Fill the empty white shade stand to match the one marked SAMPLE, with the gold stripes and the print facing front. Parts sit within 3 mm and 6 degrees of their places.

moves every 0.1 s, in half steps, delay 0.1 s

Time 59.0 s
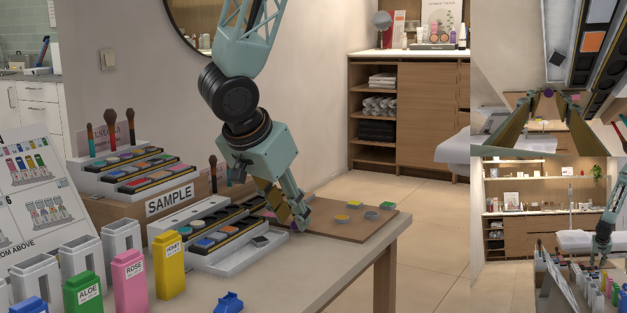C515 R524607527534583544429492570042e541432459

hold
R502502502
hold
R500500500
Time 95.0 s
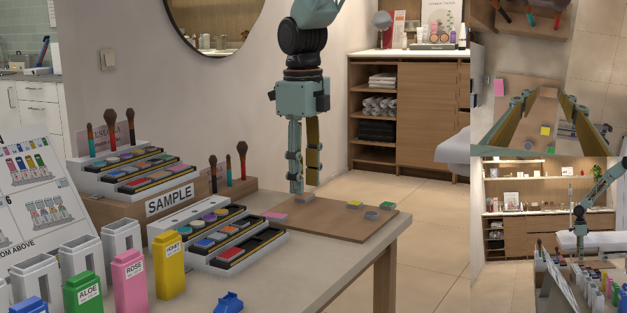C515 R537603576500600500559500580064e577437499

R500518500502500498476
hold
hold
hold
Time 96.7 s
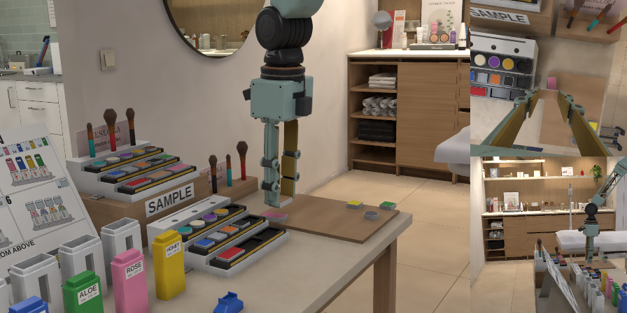C515 R518596537495600503559501580051e571424476

R440496380493500507500
R441500384495500507500
R451510402
R463518423495500505500
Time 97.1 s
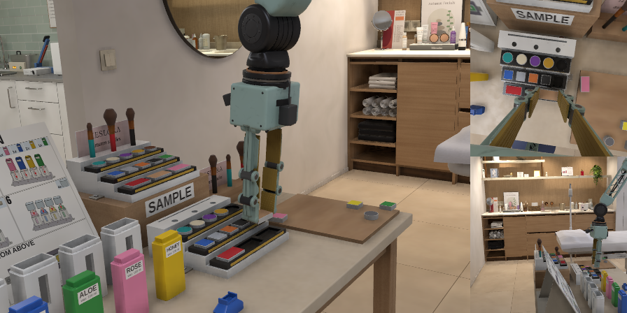C515 R506596514491600503560503580051e567419462

R477524453
R489524477
R497516494
hold
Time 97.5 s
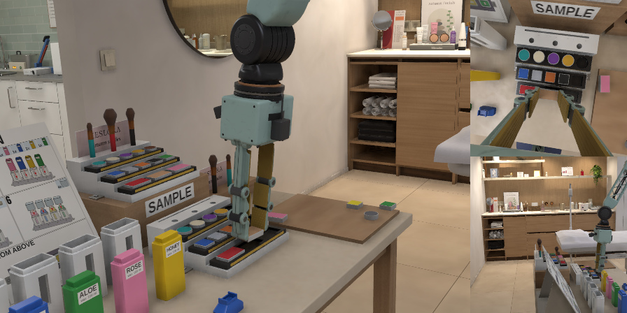C515 R502600505489599501559505580051e563419459

hold
R498508502498498500500
R498514502
R498514502
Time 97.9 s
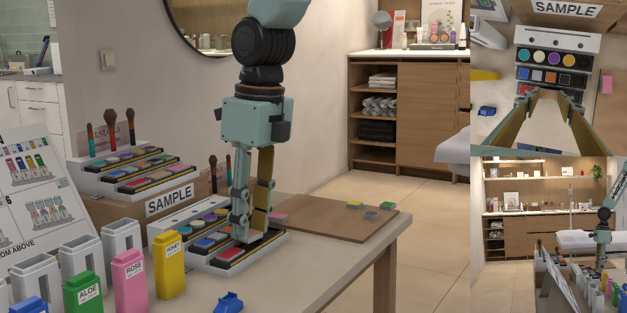C515 R502601505489599500559507581051e562420460

R500508500
R504504500
R506504501
R502504502495500493500
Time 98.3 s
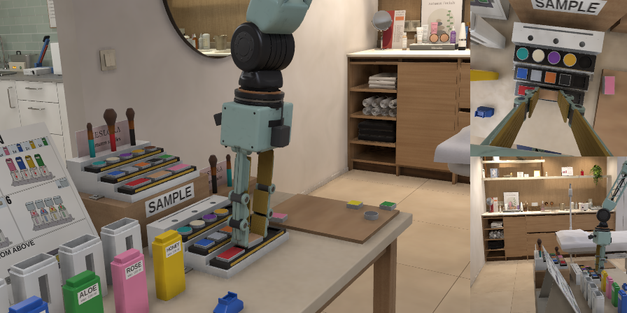C515 R502603505489599499559507581051e561421461

R496506504490500485510
R496508504492500485507
R498504502497500494500
hold
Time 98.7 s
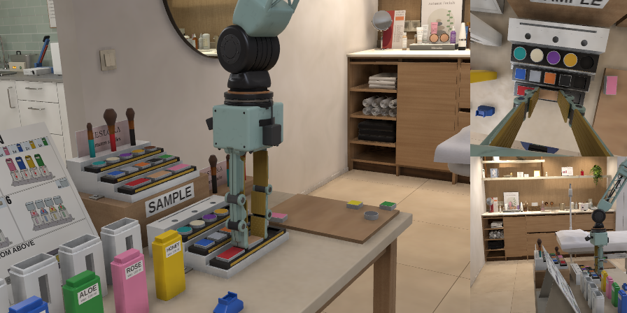C515 R502604505497600494559506580057e557424464

hold
hold
hold
hold
R509482505
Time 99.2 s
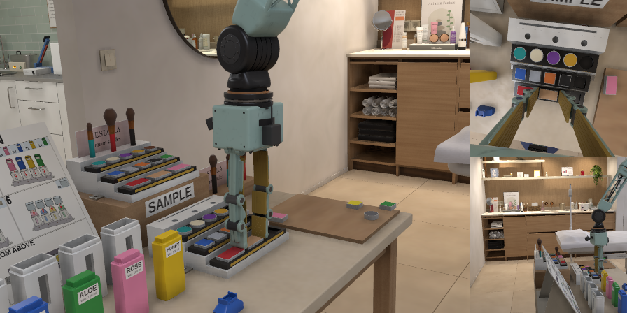C515 R502604505496600495559507580058e557424464

R525464513
R560458535
R594472557502502498482
R614484572502504498500
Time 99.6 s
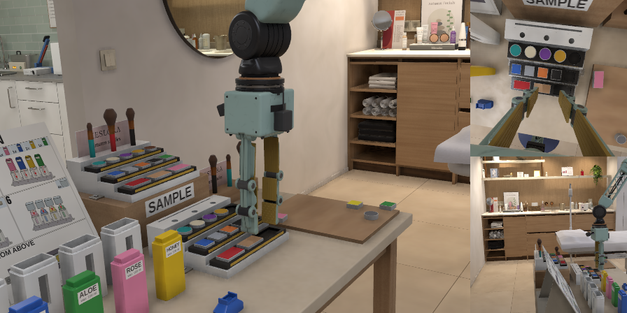C515 R510598510496600495559506580058e563421463

R618490572502504496500
R618496572503504494500
R618500572505504495500
R618502574505504493500
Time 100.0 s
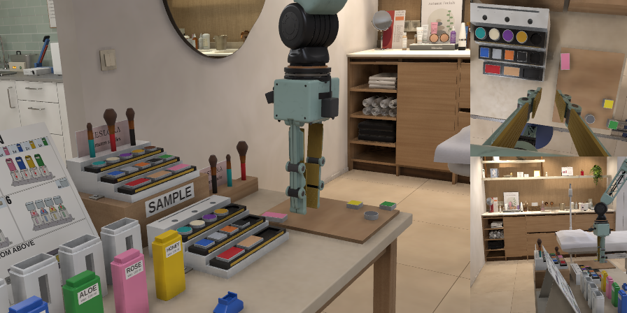C515 R534596525496600496562506579040e577418469

R620504573505504493500
R618504572505504493500
R620506573505504493500
R618510572
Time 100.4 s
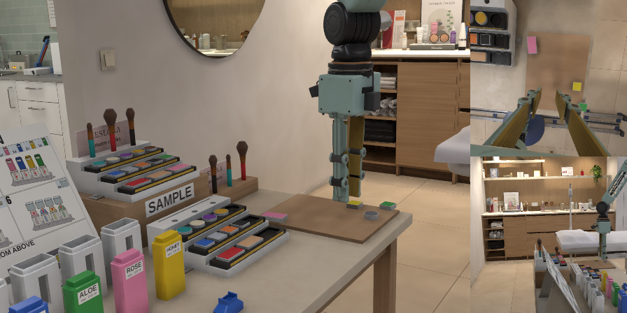C515 R558596540497600498564504577040e590417477

R615514570505502493500
R592520555
R562524538505502495500
R532522520
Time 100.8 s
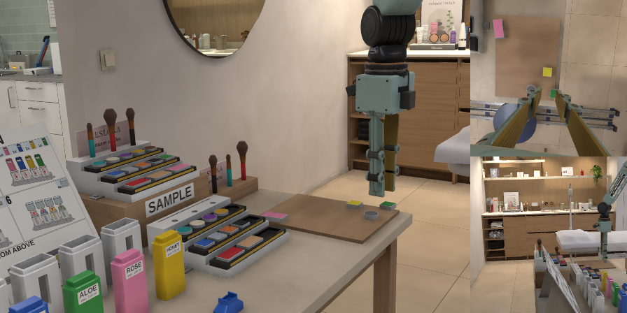C515 R578599553498600499565502576040e601420485

R511512507
hold
R498502500
hold
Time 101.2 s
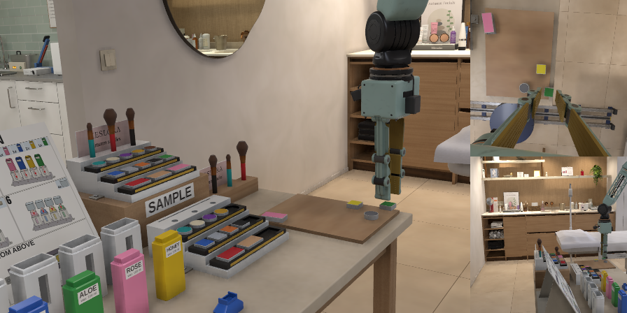C515 R581601554499600500565500576040e602421488

hold
R500516500
R500530500500498500500
R500532502
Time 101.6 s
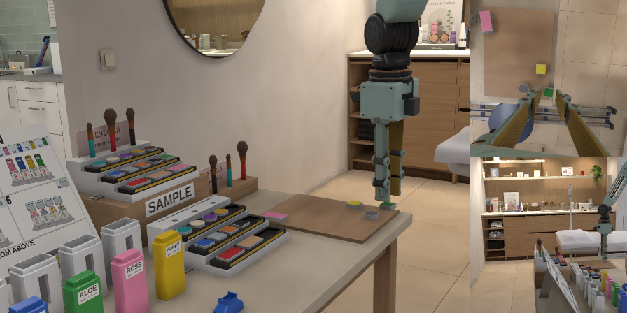C515 R581604554500600500565500576040e601422489

R500518500500500500476
hold
R500502500
hold
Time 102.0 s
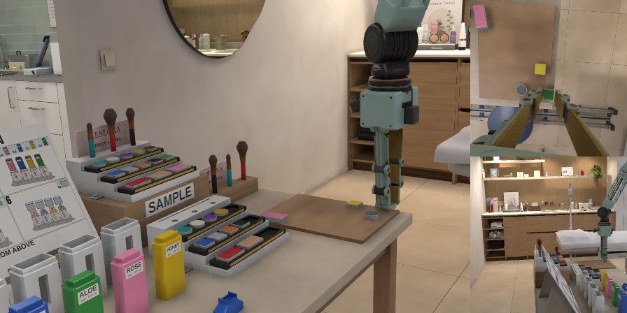C515 R581607554500600500565500576029e600424492

hold
hold
R498498500
R488484497
R469468490
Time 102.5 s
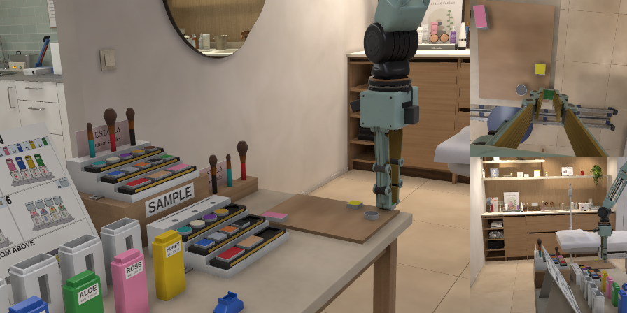C515 R581607554500600500565500576027e600424492

R432460476500498502500
R398464464500496504500
R378472457497496506500
R374476455497496510500
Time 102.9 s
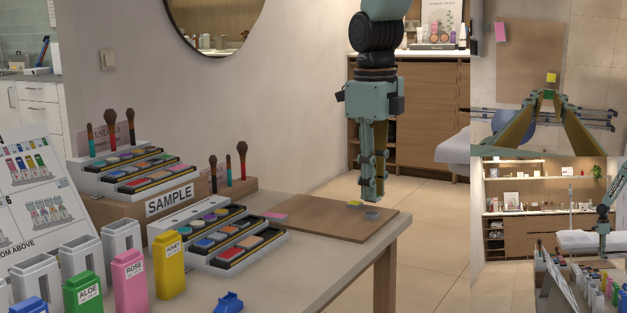C515 R568600550499600501564500577027e595421484

R374484457495496511500
R374484455494496513500
R372488457496496514500
R372488455496496514500
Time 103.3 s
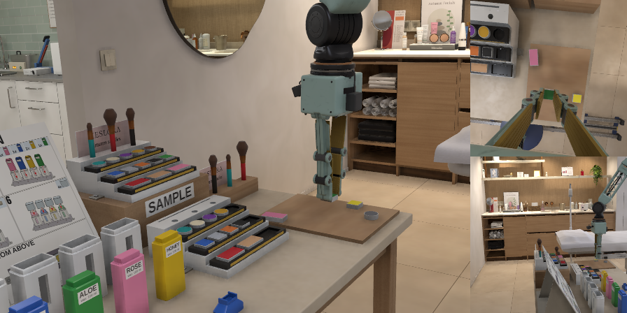C515 R543596541496600500562503578027e584420477

R372492457497496512500
R376494457497496512500
R392502463
R415506472497498510500
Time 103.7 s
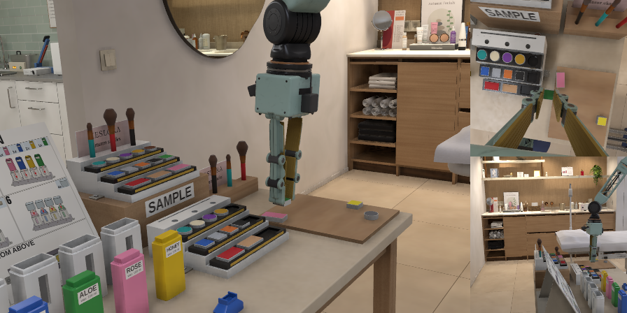C515 R517594532491600498560507580027e573421472

R446514482
R471514491
R488512497
hold
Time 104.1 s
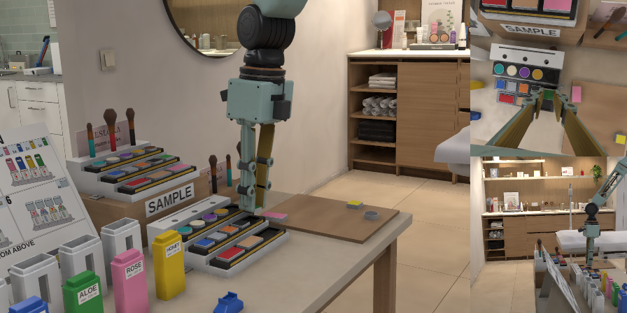C515 R504596527488599497559509580027e566423471

hold
hold
R500508500
R500514500
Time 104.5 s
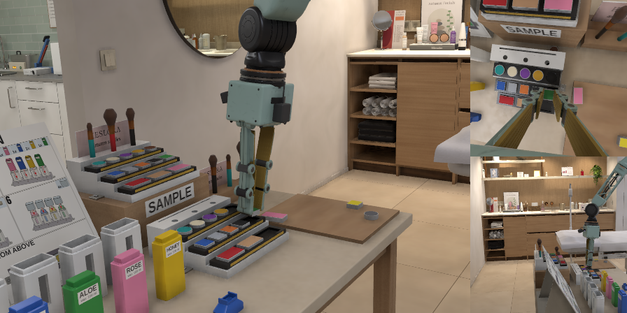C515 R504597527487599497559510580027e566424472

R500514502
R502508500
R504504500
R506504501500500498500
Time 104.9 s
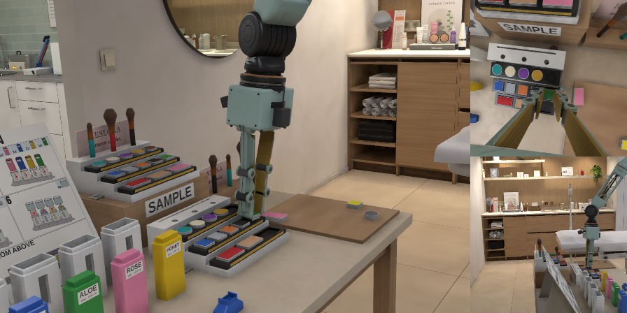C515 R504599527487599497559510580027e565425473

R502504502495500491500
R496506504490500485510
R496506504491500487507
hold
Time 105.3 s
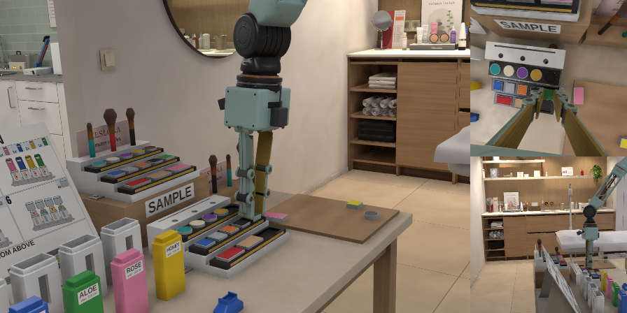C515 R504600528492599493559510580027e563427475

hold
hold
hold
hold
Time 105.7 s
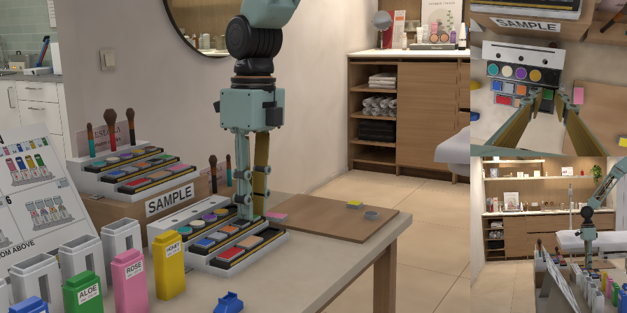C515 R504600528494600492559510580034e562428476

R500484500500504500500
R504466504500510498530
R509460511500530496500
R514472520499550494500
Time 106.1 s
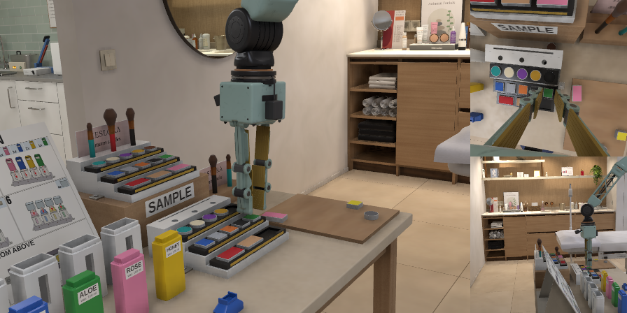C515 R504595528494600493564509577034e563427474

R519486524499560494500
R519492526501562494500
R519496526501562492500
R517500526501562492500
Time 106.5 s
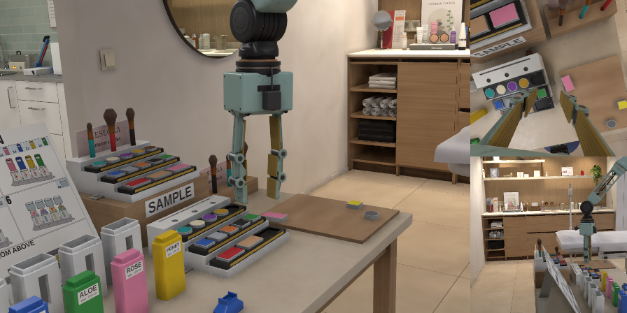C515 R508592533496600495590506543064e566425474

R517502526503562494500
R517504524503562494500
R519506524503562494500
R519510526503562494500
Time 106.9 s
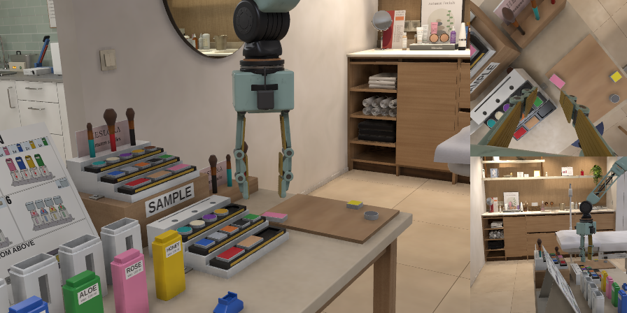C515 R511593539498600497600502500064e567426476

R519514526505562495500
R519520526504560496500
R516532522504542496500
R512538516502522498500
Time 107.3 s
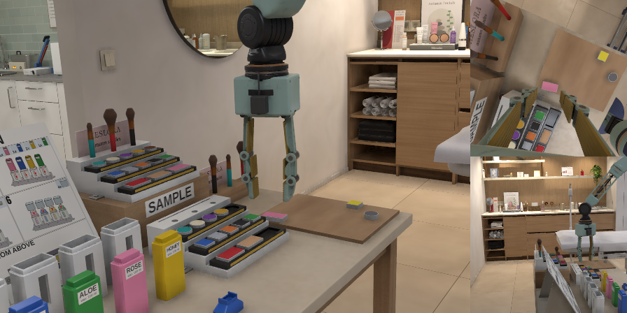C515 R515596544500600499591500458064e567428479

R505532509
R504516502
hold
R500500500502500500500
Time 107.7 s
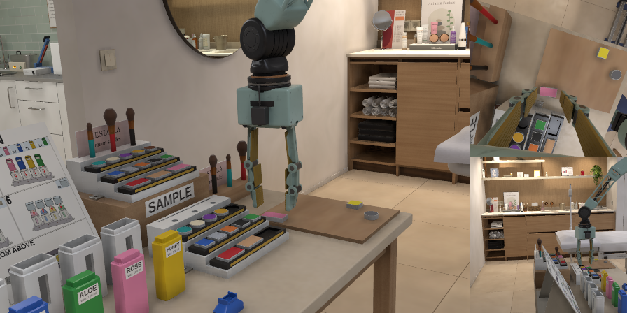C515 R516602545500600499588499453064e565431483

hold
hold
R500516500
R500530502
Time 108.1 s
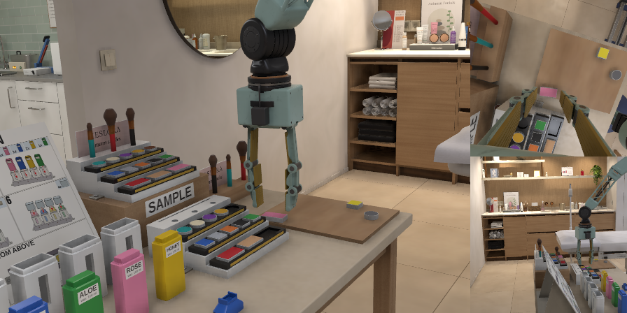C515 R516602546500600500588500453064e565430482

R500532502
R500518500502500500476
hold
hold
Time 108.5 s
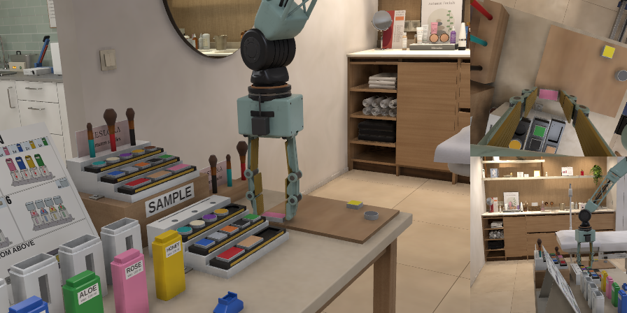C515 R516607546500600500588500453062e564433485

hold
hold
hold
R500498500
R498486500500494500500
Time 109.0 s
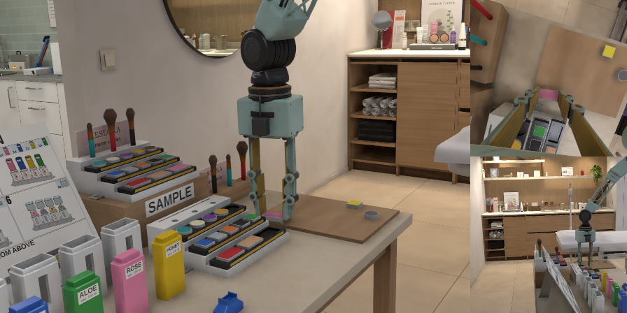C515 R516607546500600500588500453051e564433485

R498470496500486502500
R498458486500468502500
R497456475500452504500
R494464469500444504500
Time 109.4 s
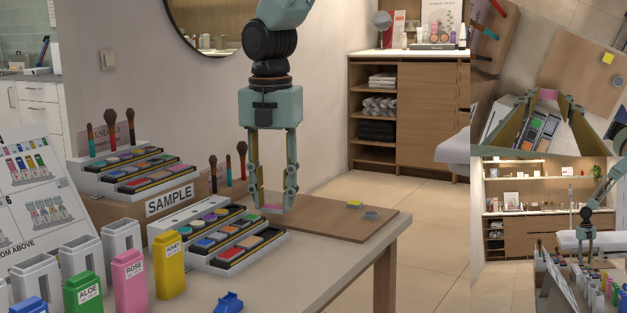C515 R516601544499600501595501468051e566430482

R494474465500442504500
R492482463500442504500
R495486461502442504500
R494490463502442504500
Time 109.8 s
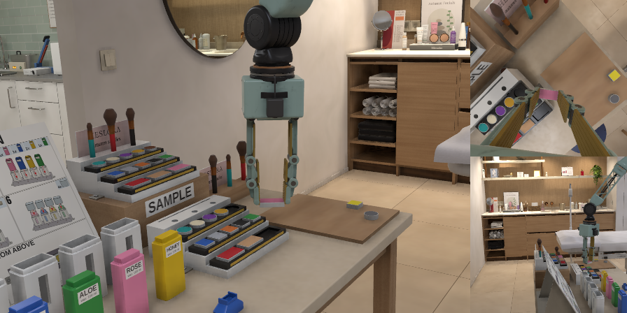C515 R515596537496600501600504509051e569424475

R494492463502442504500
R493496461502442504500
R493496457501440506500
R493500455503440506500
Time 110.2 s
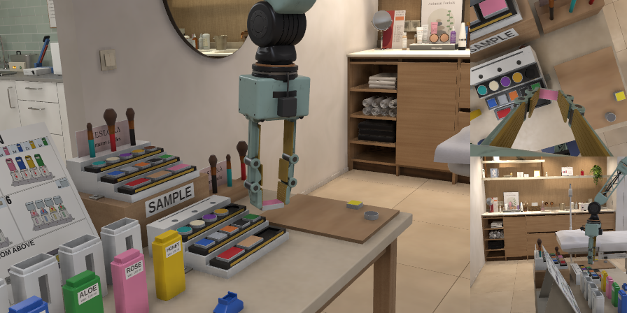C515 R513594529493600501587506549051e570421470

R493506455504444504500
R493514459504454504500
R494522463502466502500
R495526475500482502500
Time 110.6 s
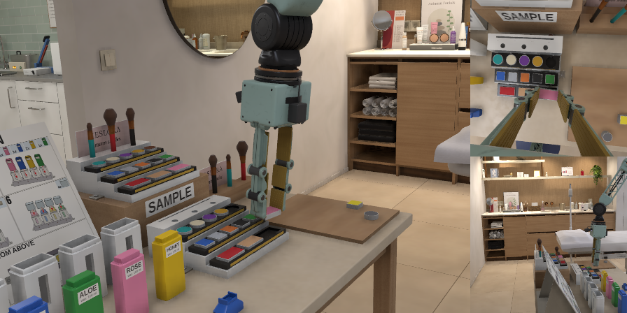C515 R512596520489599501563506578051e570419466

R497526488
R500516498
hold
hold
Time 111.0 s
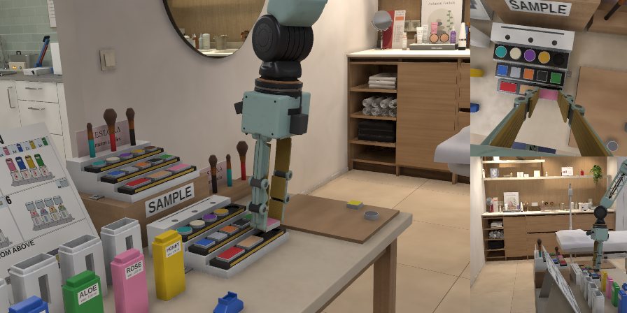C515 R512600517489599500559507581051e568420467

hold
R500508500
R498514500
R498516500
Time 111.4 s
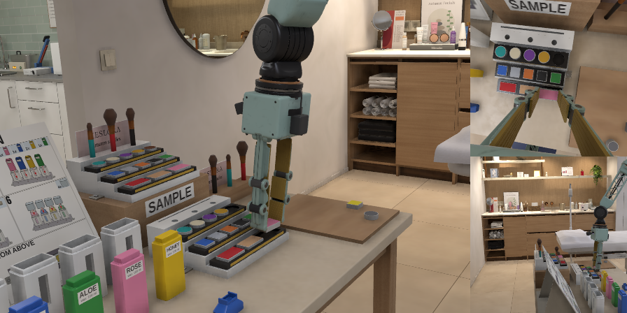C515 R512601517489599500559507580051e568421467

R500508500
R504504500
R506502501498500498500
R502504502493500491500
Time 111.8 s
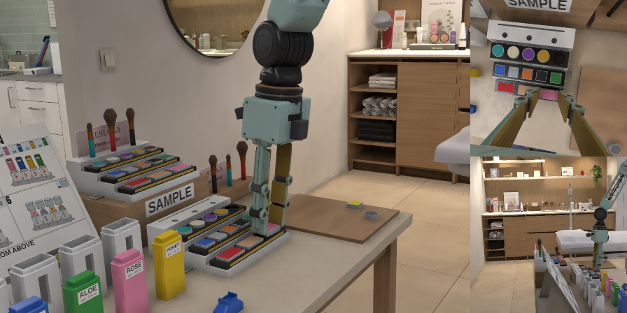C515 R512603517489599500559507580051e567422468

R496506504490500485510
R496508504493500487507
hold
R500500498500500500500
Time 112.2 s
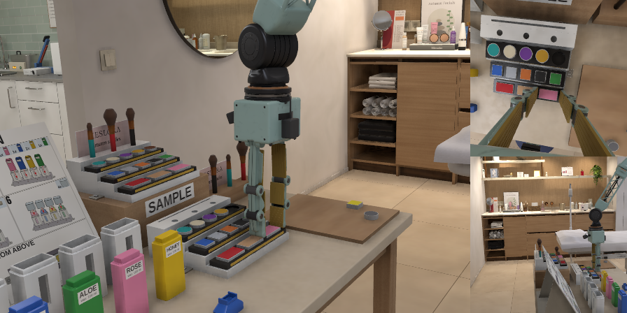C515 R511604518496600495559507580060e563425471

hold
R500500500
hold
hold
R500478500
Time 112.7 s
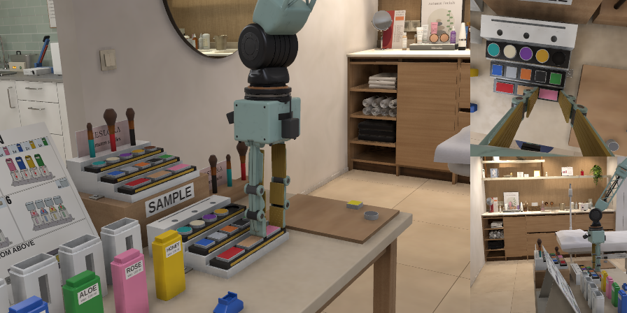C515 R511604518496600495559507580058e563425471

R498454504
R484418512502500500500
R469404525502500498484
R445408542502500496500
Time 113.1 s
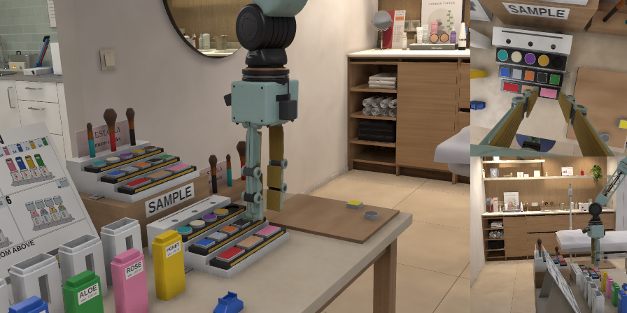C515 R509593520496600496559506580058e567421467

R425430558503500494500
R407460572503500494500
R401478575504500496500
R398500579506500499500
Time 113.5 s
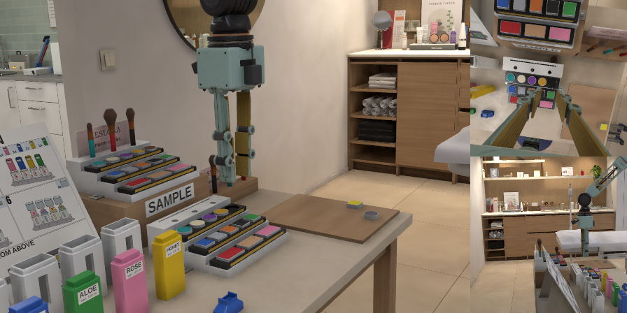C515 R494579531499600497560503580042e563422466

R403514575
R423526559504500500500
R449534540
R474526519
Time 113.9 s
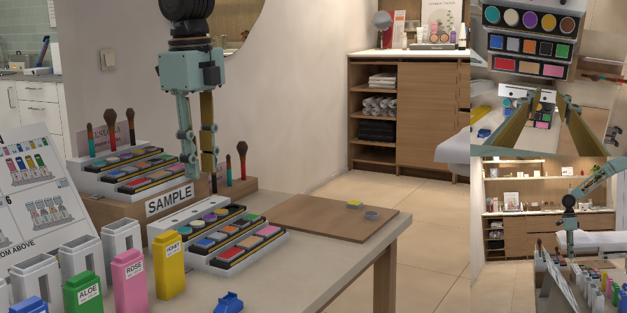C515 R477582545502600498560500580042e550435475

R491516507
hold
hold
hold
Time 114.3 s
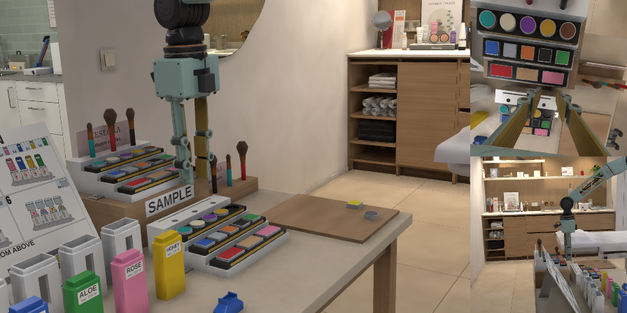C515 R474584546501600499560500580042e547438478

hold
R500512502502500500500
R498528502
R498546500
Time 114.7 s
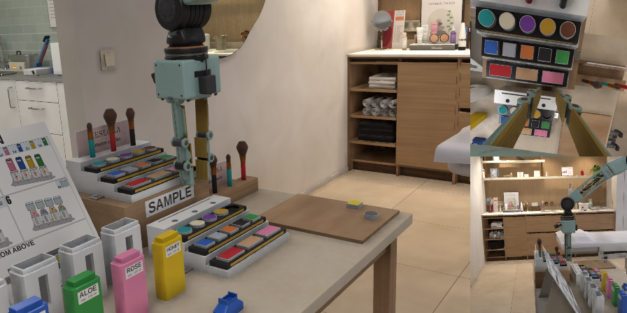C515 R475586546500600500560500580042e547438477

R500554500
R500558500
R500558500
R500554500
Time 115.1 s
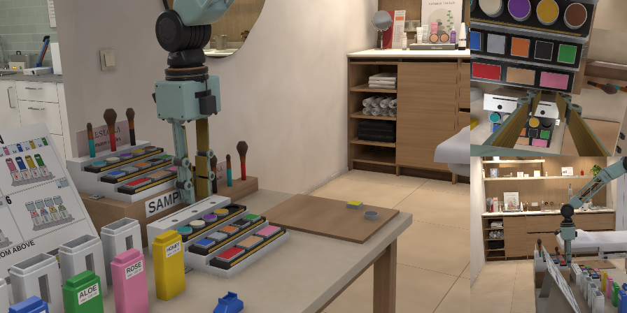C515 R474597546501600500560500580042e544442480

R500550500
R500542500
R502532498
R502522500
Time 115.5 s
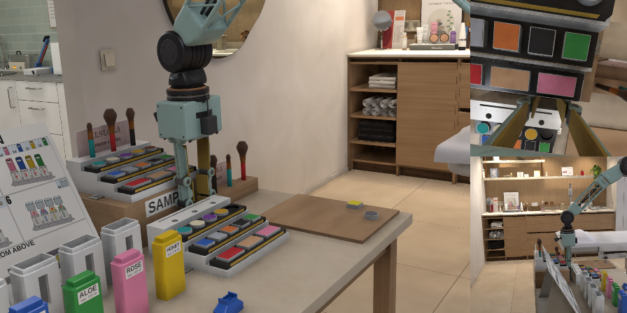C515 R474607546501600500560500580042e541447483

R500514500
R500508500
hold
hold
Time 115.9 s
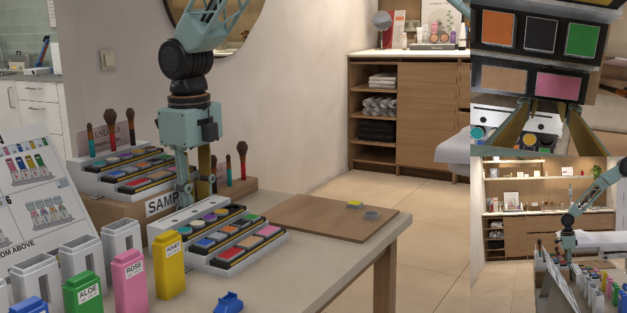C515 R474609546500600500560499580042e540449484

R500498500500500502476
hold
hold
hold
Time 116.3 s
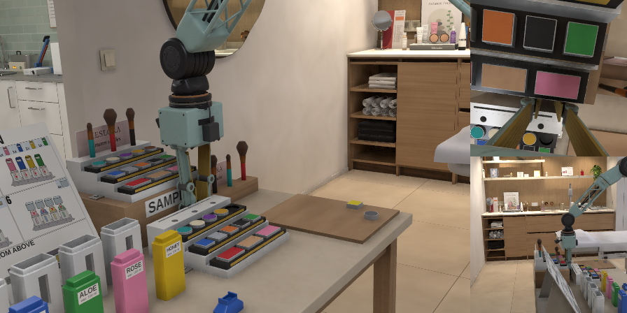C515 R475609546500600500560500580029e540448484

hold
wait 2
R498494500
R498484500
R500470500
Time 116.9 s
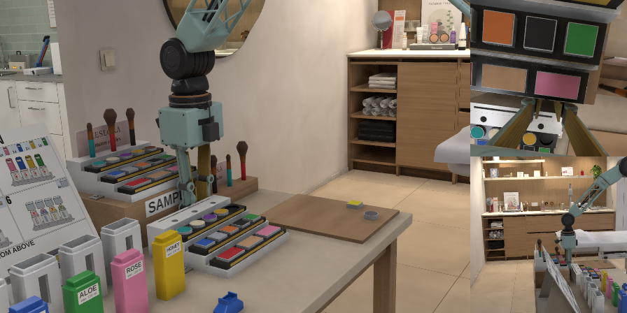C515 R474609546499600500560500580028e540448484

R502460500
R502452500
R500446500
R500446500
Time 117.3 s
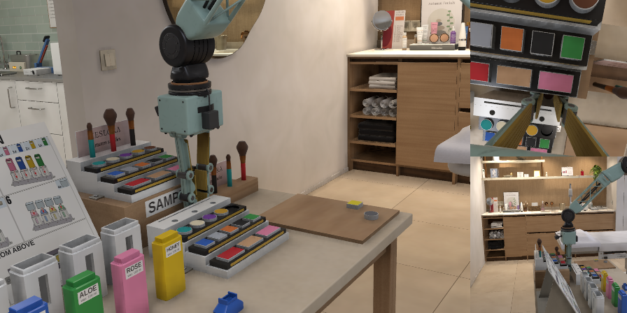C515 R474601546499600501560500580028e543444482

R500448498
R506432497500500502500
R517414490500500504500
R543426475497500510500
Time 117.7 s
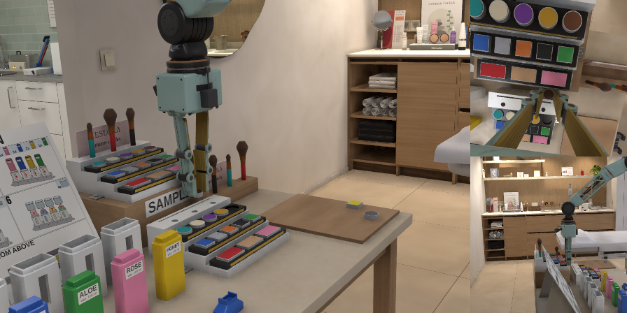C515 R475590546499600501560500580028e547439478

R565460461495498511500
R578506453494500513500
R574536454495500511500
R554558468495500507500
